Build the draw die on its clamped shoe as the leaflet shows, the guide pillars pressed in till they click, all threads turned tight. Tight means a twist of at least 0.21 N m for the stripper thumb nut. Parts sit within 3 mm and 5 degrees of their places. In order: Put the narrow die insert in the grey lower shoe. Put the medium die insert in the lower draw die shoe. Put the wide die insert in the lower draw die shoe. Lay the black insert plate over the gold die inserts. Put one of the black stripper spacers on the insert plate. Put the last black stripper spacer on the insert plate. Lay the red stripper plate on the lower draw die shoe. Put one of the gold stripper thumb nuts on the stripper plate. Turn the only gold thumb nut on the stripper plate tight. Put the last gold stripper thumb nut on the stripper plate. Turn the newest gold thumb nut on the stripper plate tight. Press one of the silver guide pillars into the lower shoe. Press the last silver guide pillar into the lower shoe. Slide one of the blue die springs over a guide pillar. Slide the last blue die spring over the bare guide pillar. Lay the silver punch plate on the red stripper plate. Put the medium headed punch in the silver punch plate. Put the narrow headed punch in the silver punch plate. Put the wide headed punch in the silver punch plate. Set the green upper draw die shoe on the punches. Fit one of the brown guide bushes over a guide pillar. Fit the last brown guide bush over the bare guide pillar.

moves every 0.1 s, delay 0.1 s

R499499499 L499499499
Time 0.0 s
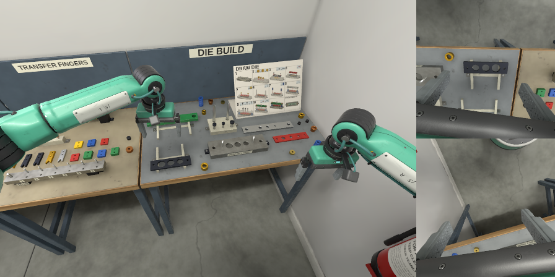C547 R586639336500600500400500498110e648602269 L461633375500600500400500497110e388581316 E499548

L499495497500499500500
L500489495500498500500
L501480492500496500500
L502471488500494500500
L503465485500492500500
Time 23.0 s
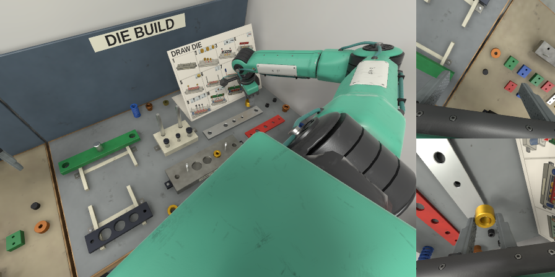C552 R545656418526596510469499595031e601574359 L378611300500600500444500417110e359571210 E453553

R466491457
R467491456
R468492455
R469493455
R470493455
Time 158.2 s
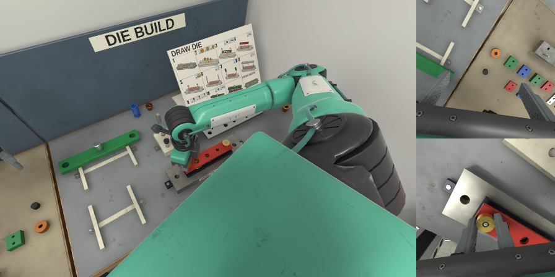C552 R484655340500600500545500589027e572595368 L378611301500600500444500417110e359571210 E453553

R499499499501556501500
R499499499501556501500e501508496
R499499499500555501500
R499499499500555501500
R499499499500556501500
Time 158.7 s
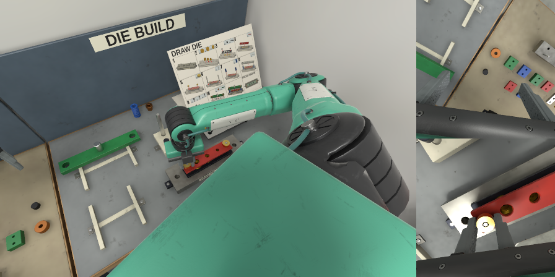C552 R484656340500600501600500509027e573600365 L378611301500600500444500417110e359571210 E453553

R500499498500486500500
hold
hold
hold
hold
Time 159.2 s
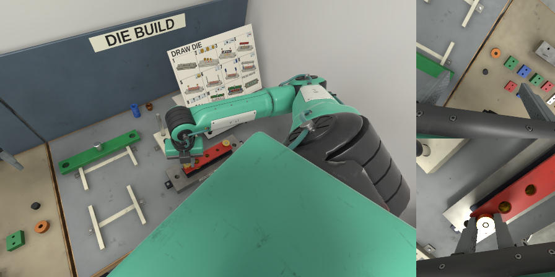C552 R484655340499600501599501511026e573600365 L378611301500600500444500417110e359571210 E453553

R500499498500507500500
R500499498500513500500
R500499498500515500500
R500499498500515500500
R500499498500513500500
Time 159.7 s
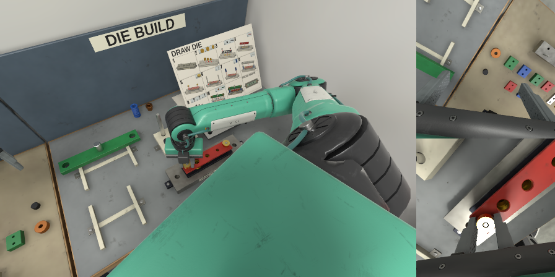C552 R484655340499600501600501494026e573601365 L378611300500600500444500417110e359571210 E453553

R500499498500511500500
R500499498500507500500
hold
hold
R500499498500501500511
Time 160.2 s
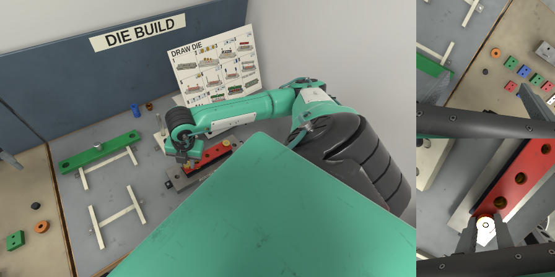C552 R484656340500600501598501482026e573602364 L378611300500600500444500417110e359571210 E453553

hold
hold
hold
R501498499
R501492499
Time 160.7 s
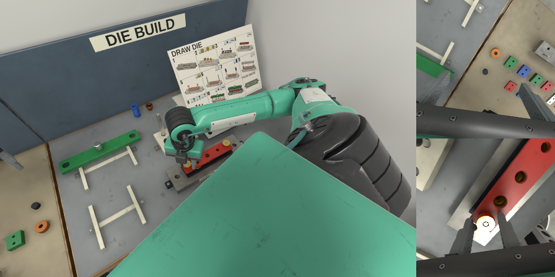C552 R484655340500600501598500481037e573602364 L378611301500600500444500417110e359571210 E453553

R500485500
R499481501
R497480504500500500497
R492479512
R486480522
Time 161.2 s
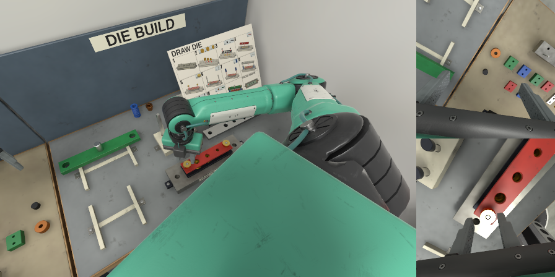C552 R482646343500600501598500481037e571599366 L378611301500600500444500417110e359571210 E453553

R479479531e483492510
R475478536
R473478538500500500500
R474480538
R474481539
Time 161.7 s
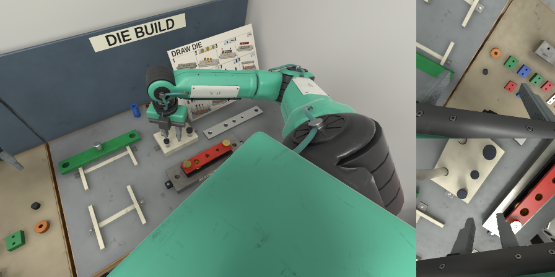C552 R469635362500600500598500481034e560596371 L378611300500600500444500417110e359571210 E453553

R474482539500500500500
R475485537
R478489532
R484496523
R491502513
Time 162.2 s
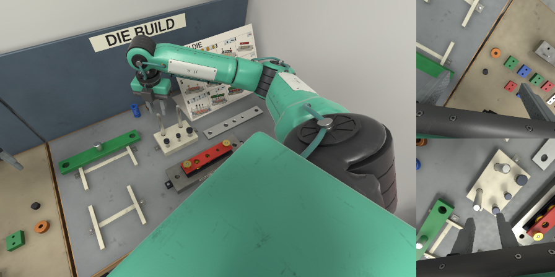C552 R457629380500600499598500481034e548593373 L378611300500600500444500417110e359571210 E453553

R497502505
R500500501
hold
hold
R501499498
R502499497
